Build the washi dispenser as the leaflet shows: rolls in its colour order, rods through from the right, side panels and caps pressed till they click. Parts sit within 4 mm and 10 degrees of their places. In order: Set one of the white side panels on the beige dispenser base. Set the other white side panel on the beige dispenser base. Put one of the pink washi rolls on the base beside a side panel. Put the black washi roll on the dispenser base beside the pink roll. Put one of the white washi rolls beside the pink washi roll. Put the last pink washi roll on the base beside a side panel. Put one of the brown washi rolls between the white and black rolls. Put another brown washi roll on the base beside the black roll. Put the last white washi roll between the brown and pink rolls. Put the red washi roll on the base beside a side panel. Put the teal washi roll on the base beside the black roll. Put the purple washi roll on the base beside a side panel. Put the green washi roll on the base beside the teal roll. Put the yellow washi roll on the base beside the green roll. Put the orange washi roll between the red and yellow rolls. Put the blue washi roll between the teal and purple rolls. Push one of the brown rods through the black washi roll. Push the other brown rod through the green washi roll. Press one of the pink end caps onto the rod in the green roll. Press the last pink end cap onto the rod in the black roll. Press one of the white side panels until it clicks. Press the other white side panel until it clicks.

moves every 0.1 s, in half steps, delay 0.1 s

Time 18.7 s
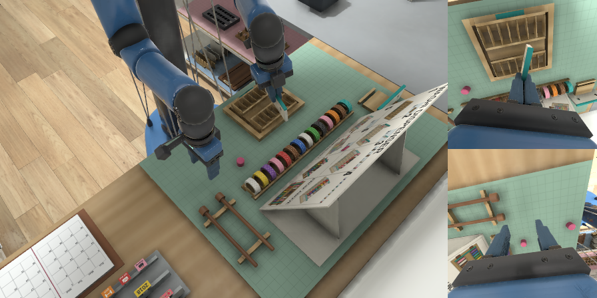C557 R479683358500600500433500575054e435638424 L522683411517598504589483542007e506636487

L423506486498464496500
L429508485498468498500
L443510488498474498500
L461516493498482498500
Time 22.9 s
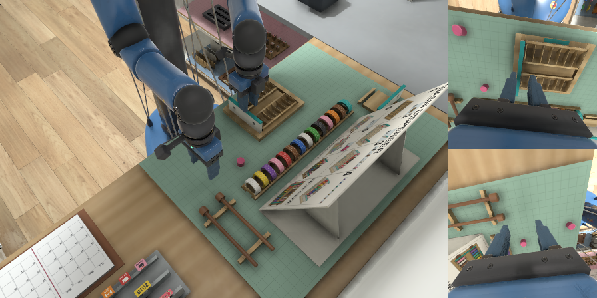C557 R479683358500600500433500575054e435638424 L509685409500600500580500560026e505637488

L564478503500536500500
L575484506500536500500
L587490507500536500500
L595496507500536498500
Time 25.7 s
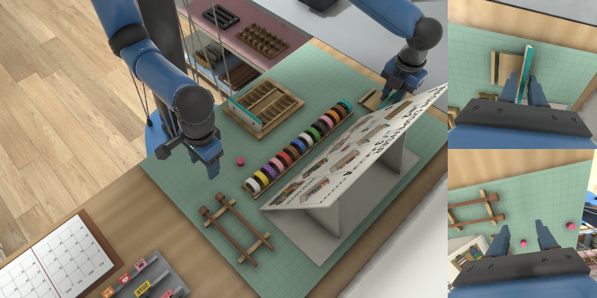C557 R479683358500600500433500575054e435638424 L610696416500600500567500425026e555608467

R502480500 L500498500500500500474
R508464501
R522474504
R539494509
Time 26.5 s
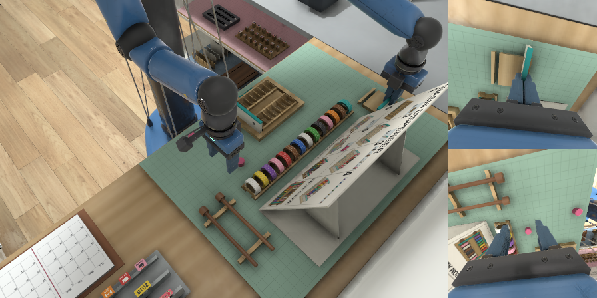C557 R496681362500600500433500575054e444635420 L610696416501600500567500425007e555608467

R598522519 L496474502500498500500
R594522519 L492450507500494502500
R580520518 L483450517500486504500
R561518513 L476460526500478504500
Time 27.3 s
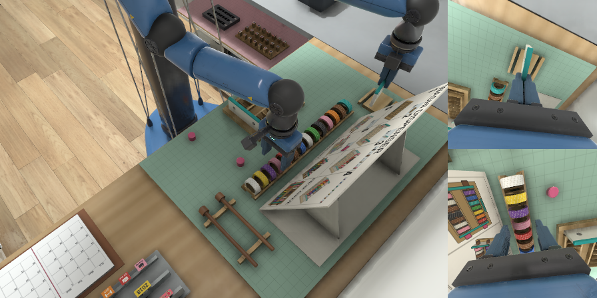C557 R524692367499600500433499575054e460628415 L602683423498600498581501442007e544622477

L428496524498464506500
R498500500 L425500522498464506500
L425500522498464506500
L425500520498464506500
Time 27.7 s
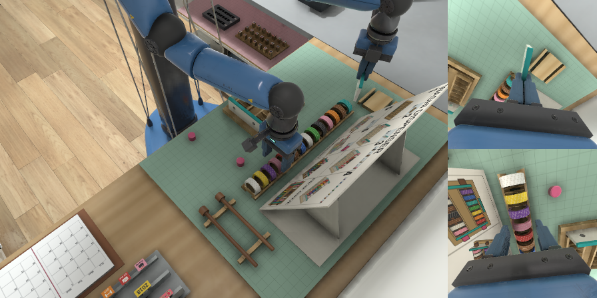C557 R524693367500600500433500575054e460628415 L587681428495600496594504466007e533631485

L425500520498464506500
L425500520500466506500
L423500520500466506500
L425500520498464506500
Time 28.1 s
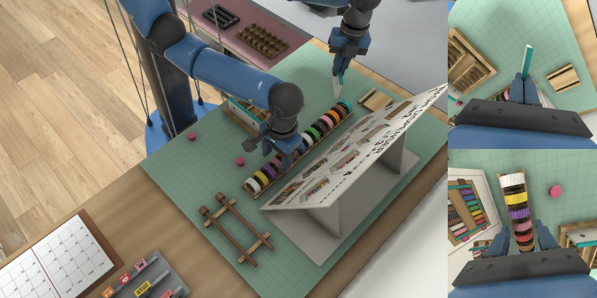C557 R524693367500600500433500575054e460628415 L570681432492600494599507493007e522636494

L429500517498464506500
L433502513498466506500
L439504511498466506500
L444504506498464506500
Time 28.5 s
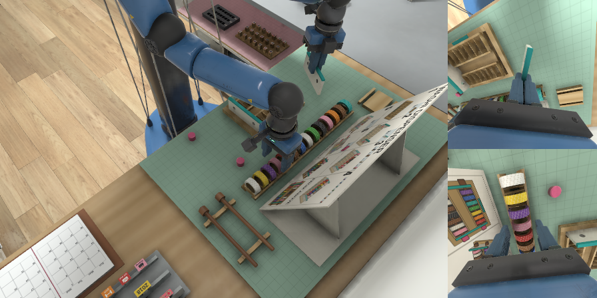C557 R524693367500600500433500575054e460628415 L553682436490599490597512523007e510640505

L452504502498464506500
L458506497498466506500
L458506495498466506500
L460506495498466504500
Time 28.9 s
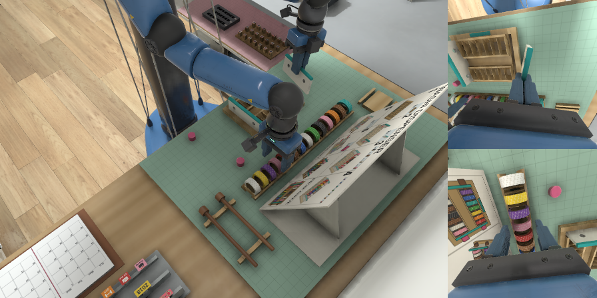C557 R524693367500600500433500575054e460628415 L544683437490599487588515545007e506640510

L468510498498472504500
L478512498498480504500
L486522499498488502500
L494532498500494500500
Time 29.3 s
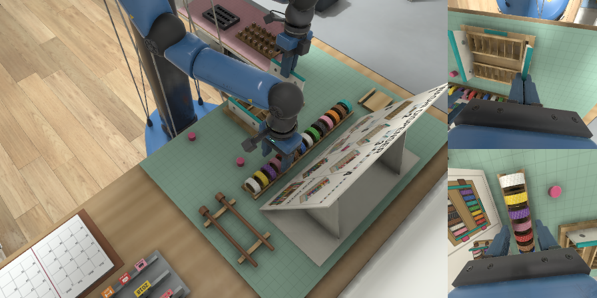C557 R524693367500600500433500575054e460628415 L536685436490598484576518562007e504640514

L498524500
L500512500
hold
hold
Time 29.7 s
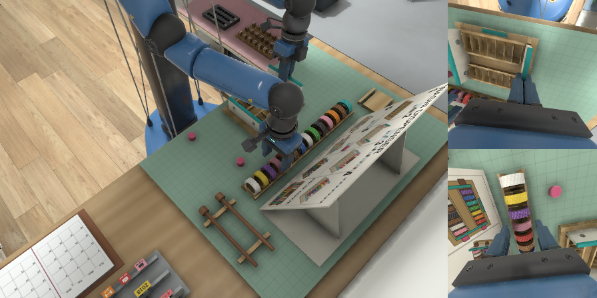C557 R524693367500600500433500575054e460628415 L536690436490598483574518564007e503640515

hold
L500504500
L500508500
L502506502
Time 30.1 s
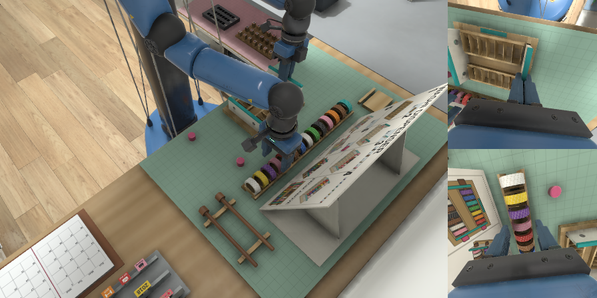C557 R524693367500600500433500575054e460628415 L536691436490598483574518564007e503640515

L502504502502500498500
L498504502509500489500
L492504501515500483500
L492504501517500483500
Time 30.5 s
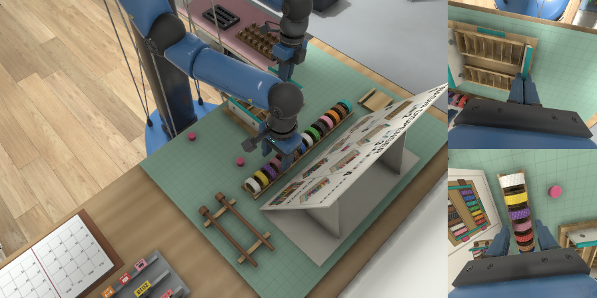C557 R524693367500600500433500575054e460628415 L535692436495599488575512565007e503640515

L494504498515500487500
L496506498512500495500
L500506500508500501500
L500508500506500506500
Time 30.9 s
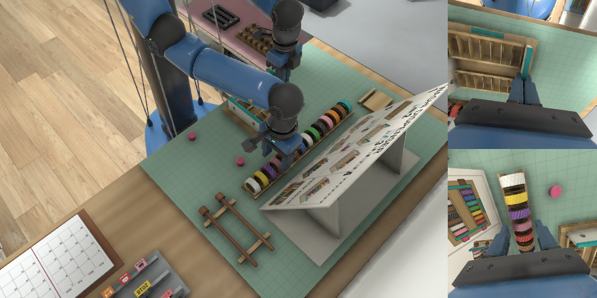C557 R524693367500600500433500575054e460628415 L535693435503600497575500566007e504640511

L500508500504500504500
L500508500502500502500
L500508500
L500506500
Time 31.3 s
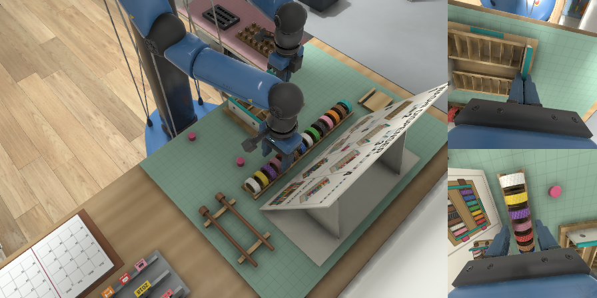C557 R524693367500600500433500575054e460628415 L535694435500600500575500566007e505640509

L500502500
hold
hold
hold
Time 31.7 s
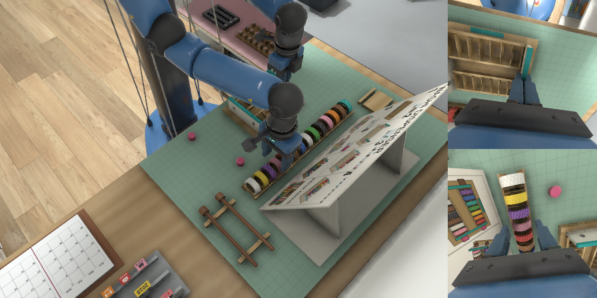C557 R524693367500600500433500575054e460628415 L535694435500600500575500566007e506640509

L500502502500500500519
hold
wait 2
L500502500
hold
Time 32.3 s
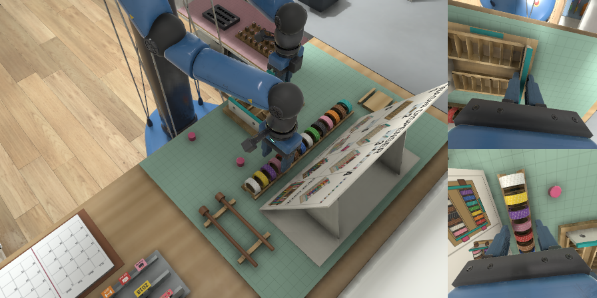C557 R524693367500600500433500575054e460628415 L535694435500600500575500566024e506640509

R500502500 L500494498
R502512500 L502476496500502500500
R502524500 L505458492500504500528
R502530500 L512462479500508500500
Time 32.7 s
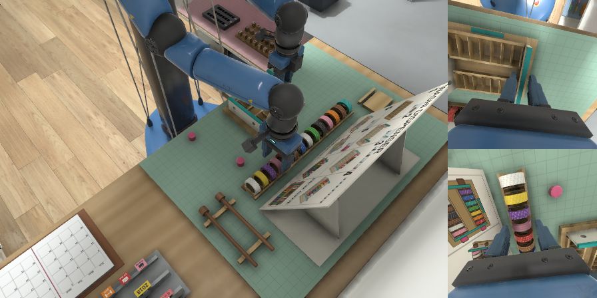C557 R524694367500600500433500575054e460628415 L535692434500600500575500566026e506640508

R502528500498500500485 L519478464500516500500
R502518500 L530492448500524500500
L535500437500532500500
L533500439500536500500
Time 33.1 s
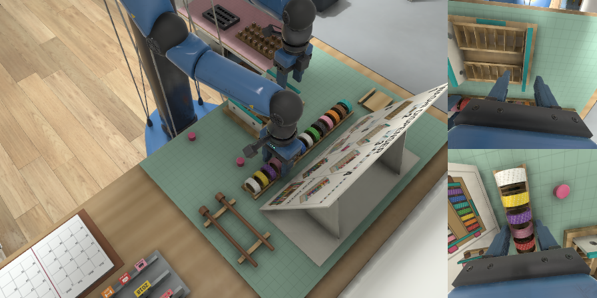C557 R525700367500600500433500575054e461627414 L539687427500600500582500557054e509639500

L528500448500536500500
L525500458500536500500
L521500464498536498500
L519500466498534498500
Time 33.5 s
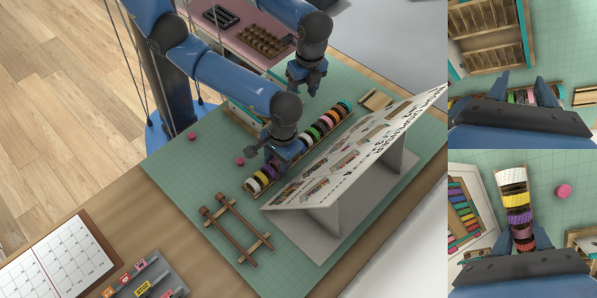C557 R525700367500600499433500575042e461627414 L546687415500600501595500532054e515636488

R500494500500500500496 L519500466500534500500
R500466500 L519500466500536500500
R500436502 L517502467500536500500
R498424506 L518500469498536500500
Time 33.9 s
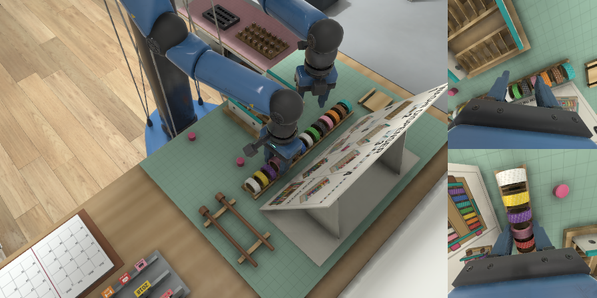C557 R525695367500600499433501575042e460628415 L551688407500600501600500502054e519632478

R495428514 L516498471498536500500
R492446533 L512500477500536500500
R488466551 L511500481500536498500
R483484571 L509500485498534498500
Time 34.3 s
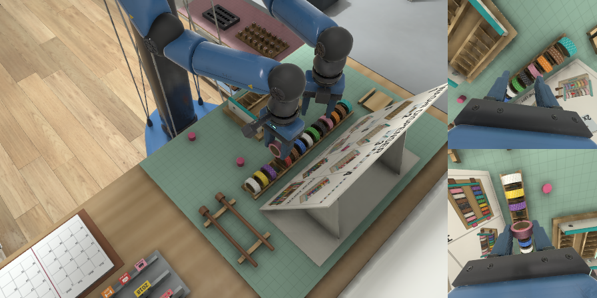C557 R524682372500600499433501575042e457631419 L554688401500600500597500474054e522629473

R479496590 L505500490500534500500
R475500598 L504498494500536500500
R477500598 L504498494500536500500
R480502584 L503500492500536500500
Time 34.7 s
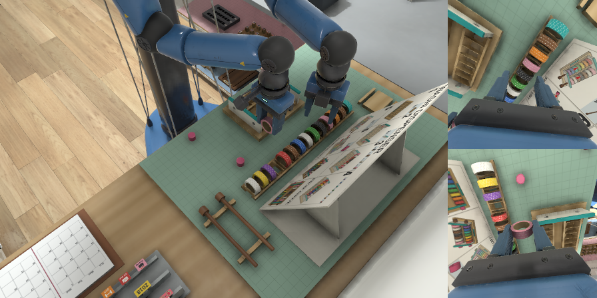C557 R520680389500600499433501575042e450635427 L555688398500600500588500452054e523628471

R485508563 L503500492500534500500
R491522539 L504502494500530500500
R495530518 L504506494498524500500
R498522506 L502520496500516500500
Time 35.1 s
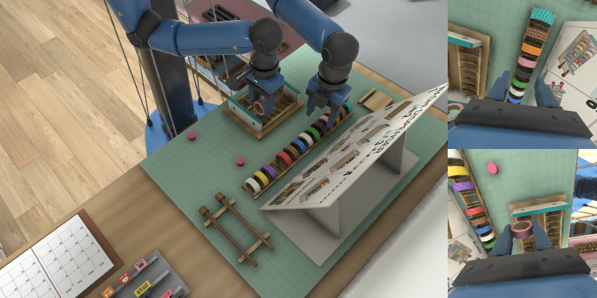C557 R516682403500600499433501575042e443638434 L556688397500600500572500431054e523626470

L502530498500508500500
L500522500
hold
hold
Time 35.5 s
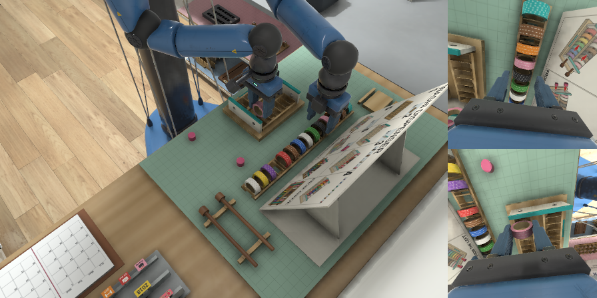C557 R516685404500600500433500575042e443638434 L557693396500600500567500426054e524626469

hold
R500516500 L500512500
R500532498 L500526500
R500538498 L500532500
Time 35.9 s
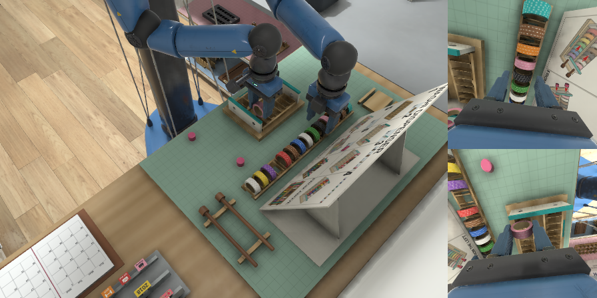C557 R516687404500600500433500575042e443638434 L557694396500600500567500426054e524626469

R500536500 L500530500
R500530502 L500516500
R500522502 L500504500
R500510500
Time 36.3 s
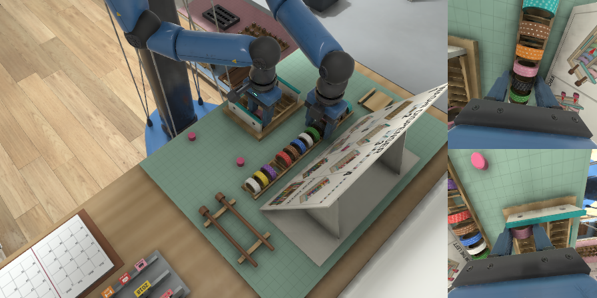C557 R516695404500600500433500575042e442638434 L557700396500600500567500426054e524625468

hold
hold
R500500500500500500514 L500500500500502500485
R498500500500500500510
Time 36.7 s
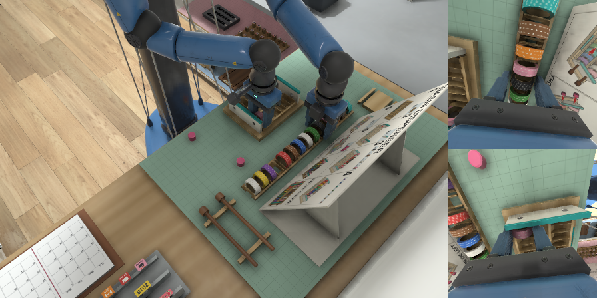C557 R516696404500600500433500575042e442638434 L557700396500600500566500425054e524625468

L500498500
hold
hold
hold
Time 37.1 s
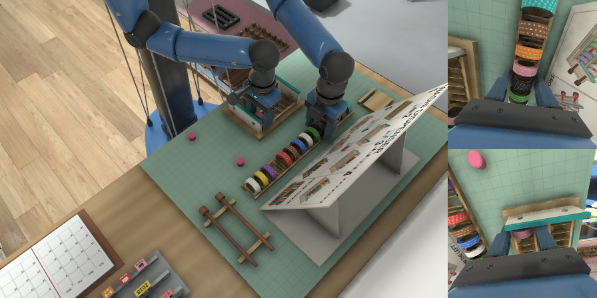C557 R516696404500600500433500575052e442638434 L557700396500600500566500425052e524625468

hold
hold
R500494500 L500494500
R500472500 L500468500500500500496
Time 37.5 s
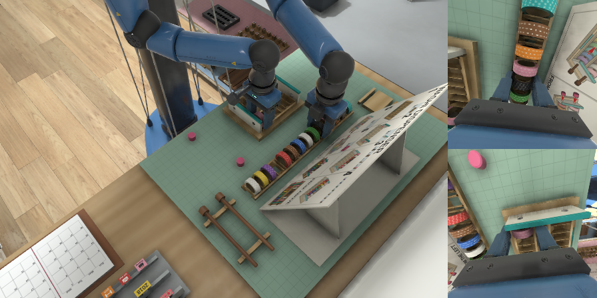C557 R516696404500600500433500575052e442638434 L557700396500600500566500425042e524625468

R500448498 L498438502
R497450490 L494426504
R496464478 L488430507
R492480452 L475446514
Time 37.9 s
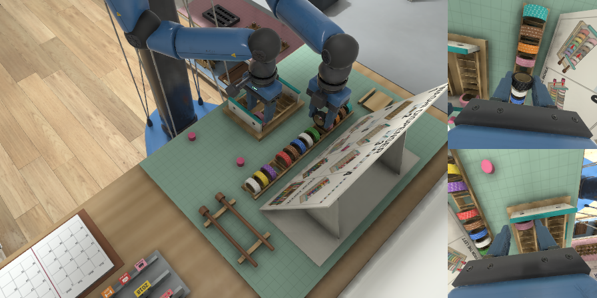C557 R516687402500600499433500575052e442638434 L556687397500600499566499425042e523627470

R489492429 L462466523
R487498411 L442484534
R485500403 L427494544
R482498401 L417500548
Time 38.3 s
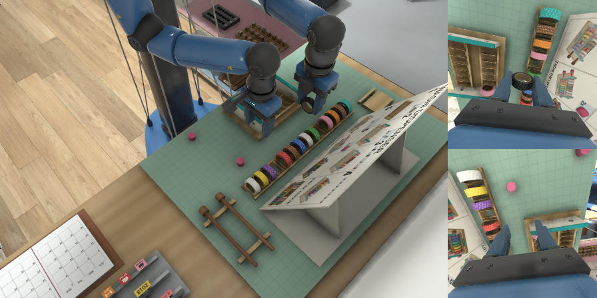C557 R513685383500600500433500575052e447636427 L544680404500600499566499425042e516632479

R482498401 L418502550
R485498403 L431504543
R485500407 L448508530
R488508421 L469520516
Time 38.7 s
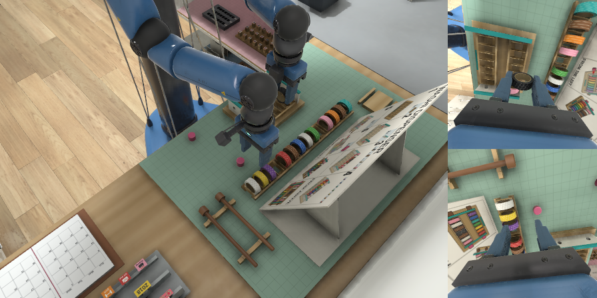C557 R509685362500600500433500575052e451632416 L529681413500600499566499425042e510637489

R492518442 L485530509
R495534466 L494522502
R497542482
R498526494
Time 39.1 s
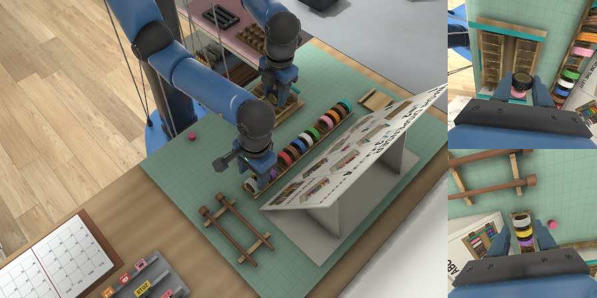C557 R508691353500600500433500575052e453630411 L527685414500600500566500425042e509637491

R500506500
R500500502
hold
R500502500 L500504500
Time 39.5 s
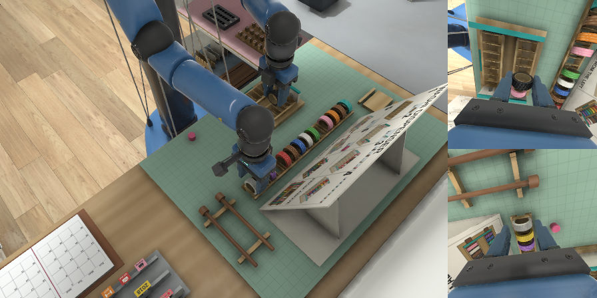C557 R508693352500600500433500575052e453629411 L527685414500600500566500425042e509637491

R502512500 L500516500
R502524502 L500530500
R502532504 L500538500
R502530504 L500538500
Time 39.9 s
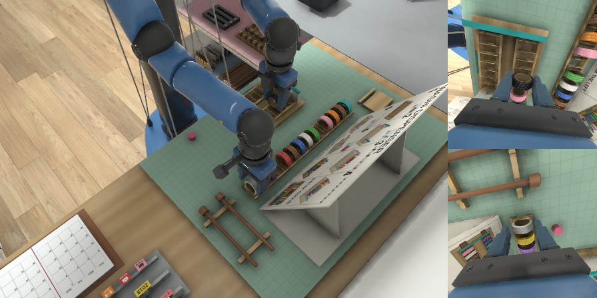C557 R508697353500600500433500575052e453629410 L527690414500600500566500425042e509637491

R502516502 L500530502
L500520502
R500500500 L500510500
hold
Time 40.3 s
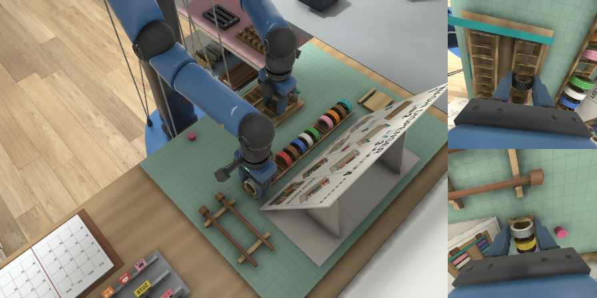C557 R509700353500600499433500575052e454629410 L527696414500600500566500425042e509638492

hold
R500500500502500500487 L500500500500500498515
L500500500500500498510
L500500500500500500500
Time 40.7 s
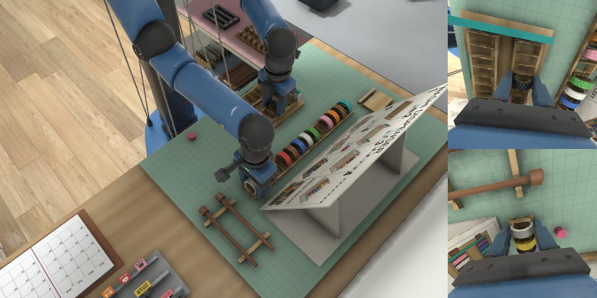C557 R509700353500600500433500575052e454629410 L527696414501600500566499425042e509638492

hold
hold
hold
R500494500 L500494500
R498468500 L500472500
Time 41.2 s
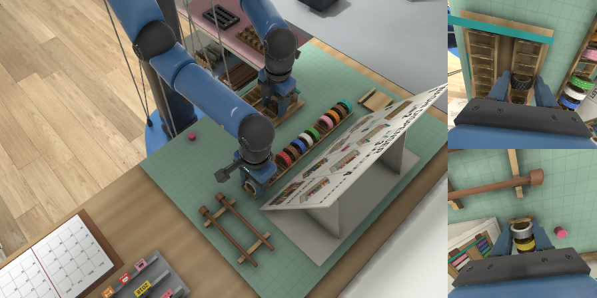C557 R509700353500600500433500575042e454629410 L527696414500600500566500425052e509638492

R498440502 L500450500
R500426506 L508450497
R503430512500500500500 L520464494
R506446526 L541480487
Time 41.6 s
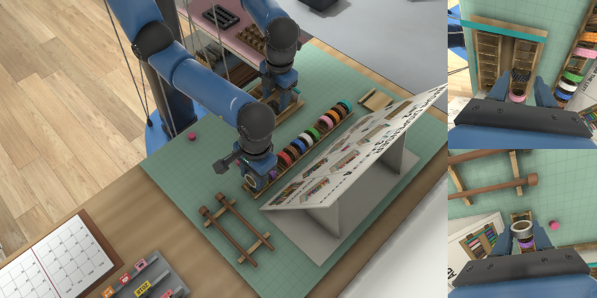C557 R508689353500600500433500575042e453630411 L528688413500600500566499425052e509637491

R509464541 L560492477
R515482563 L576498472
R518494581 L586498469
R519500593 L590498467
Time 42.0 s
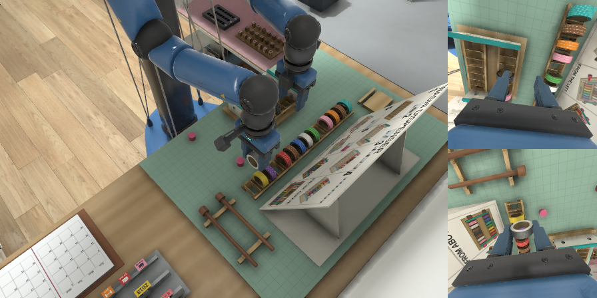C557 R511680362500600500434501575042e452632416 L540685409500600500566500425052e514635484

R519498595 L584500469
R519498597 L568508477
R519500595 L549518484
R519502595 L529532490
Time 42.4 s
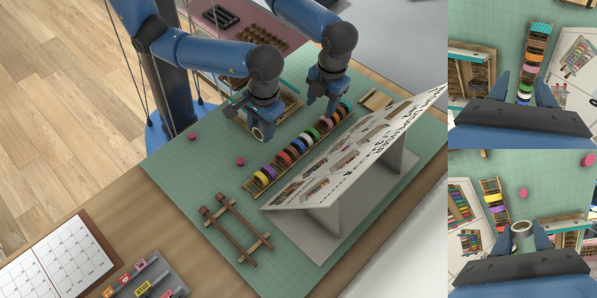C557 R515680386500600500434500575042e448636428 L559687402500600500566500425052e524628473

R519502593 L514540495
R516502577 L504526498
R510508557 L500508500
R507518534
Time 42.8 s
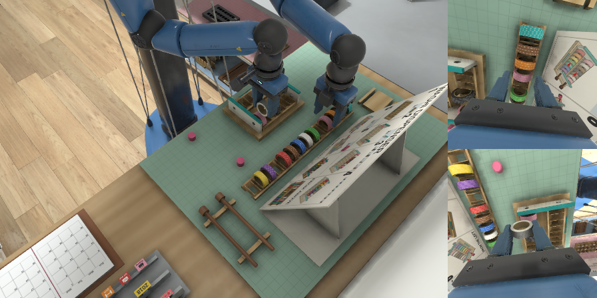C557 R519681402500600500434500575042e446637433 L562693401500600500566500425052e525627472

R503528516
R502522504
hold
L500500500
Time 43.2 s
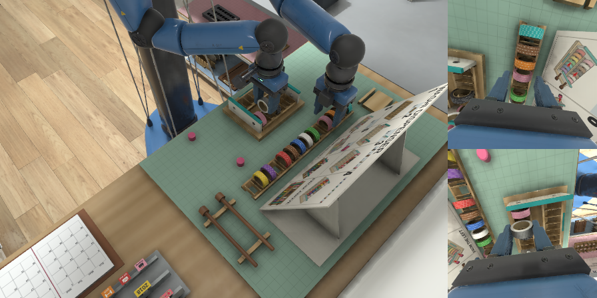C557 R520685407500600500433500575042e445637434 L562693401500600500566500425052e525627472

hold
R498502500 L500502500
R498516500 L500512500
R500530502 L498524498
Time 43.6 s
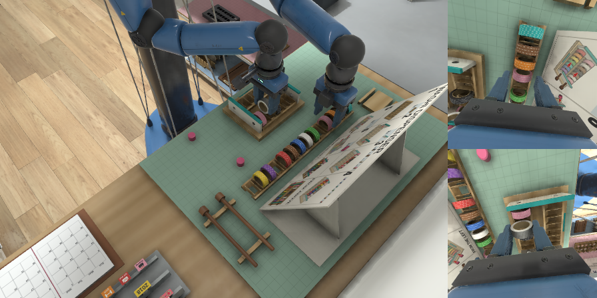C557 R520687407500600500433500575042e445637434 L562694401500600500566500425052e525627472

R500536502 L498530496
R500536500 L498530496
R500530500 L498518498
R500520500
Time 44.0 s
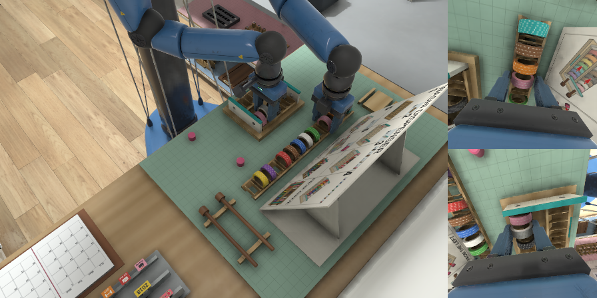C557 R520694407500600500433500575042e445638434 L562700401500600500566500425052e526626471

R498510500
hold
hold
R500500500500500500514 L500500500500498500487
R500500500500500500510
